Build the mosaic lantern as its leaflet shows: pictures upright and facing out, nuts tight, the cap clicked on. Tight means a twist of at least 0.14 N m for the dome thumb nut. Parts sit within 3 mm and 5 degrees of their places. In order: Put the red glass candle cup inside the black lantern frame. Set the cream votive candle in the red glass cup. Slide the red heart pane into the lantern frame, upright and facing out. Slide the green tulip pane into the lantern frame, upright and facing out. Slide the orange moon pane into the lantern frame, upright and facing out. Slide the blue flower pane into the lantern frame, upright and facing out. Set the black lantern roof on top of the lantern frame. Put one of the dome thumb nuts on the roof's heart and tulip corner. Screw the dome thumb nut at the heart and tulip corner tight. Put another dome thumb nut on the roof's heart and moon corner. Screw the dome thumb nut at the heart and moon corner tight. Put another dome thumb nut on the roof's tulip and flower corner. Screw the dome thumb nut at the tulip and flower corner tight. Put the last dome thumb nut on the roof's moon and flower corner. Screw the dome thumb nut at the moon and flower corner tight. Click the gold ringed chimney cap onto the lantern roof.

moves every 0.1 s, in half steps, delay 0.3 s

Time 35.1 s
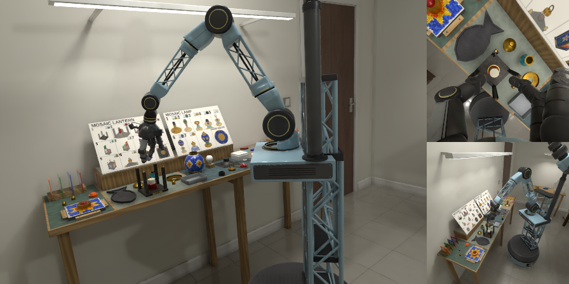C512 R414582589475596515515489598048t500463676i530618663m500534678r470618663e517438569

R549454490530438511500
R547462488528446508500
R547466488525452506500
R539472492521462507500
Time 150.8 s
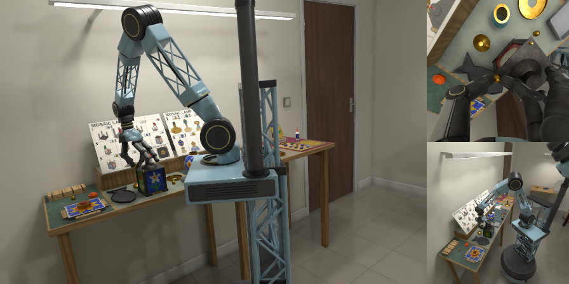C512 R397591592508600497593491463013t500480676i530603672m500516678r470603672e441442527

R500496500500450500500t500502500m500498500
R500494500500418500500t500499500m500500499e527486518
R502492500500402500500m500500499
R502490500500398500500t500498500m500501500
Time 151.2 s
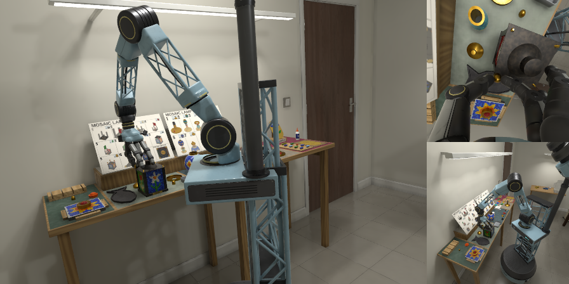C512 R397591592507600494576491435013t500480676i530603672m500516678r470603672e439443526

R500494498502398500500t500498500
R500496498502400500500t500497500i500501499m500504501r500501499
R500500502500402500500i500511493m500504500r500511493
R500500502500404500500i500515490m500504500r500515490
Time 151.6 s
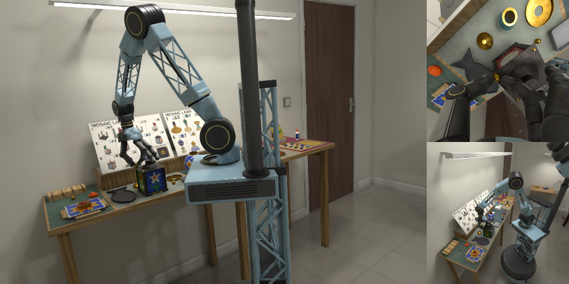C512 R397590592509600499600491498014t500479676i530603672m500516677r470603672e445440529

R500500500500406500500i500515490r500515490
R500500498500408500500i500511492r500512491
R502500500498412500500i500508494r500508494
R502504500498416500500i500505495r500505496
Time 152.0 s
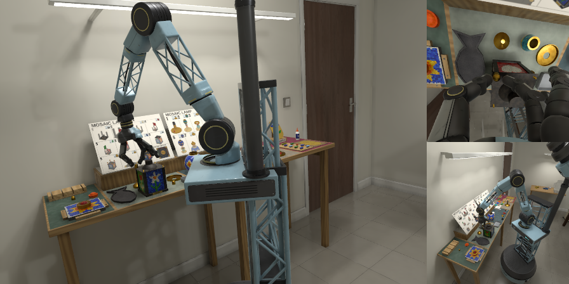C512 R397589592507600505574491566020t500477676i530611667m500520678r470611667e451438532

R500508500496422503500t500502500i500503497m500498500r500503498
R500508502496434501500t500505500m500495500
R500508502496448501500m500495500
R500506500498470500500t500505500m500495500
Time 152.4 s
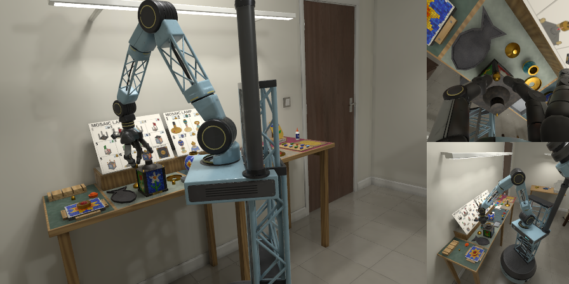C512 R397590592502600507516492598022t500476676i530623658m500521678r470624658e456436536

Rt500499500m500495500
Rt500502499m500498499
Rt500505498i500497503m500494497r500499501
R500502500500508500500i500494505m500494497r500495504
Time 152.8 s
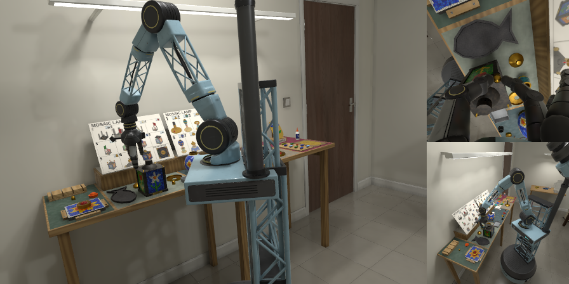C512 R397592592499600505477495597014t500479676i530624657m500517678r470624658e458436541

R500500500502532500500i500493506r500492506
R500500500504560499500i500492506r500492506
R500500500504576499500i500492506r500492506
R498500500504582499500i500492506r500492505
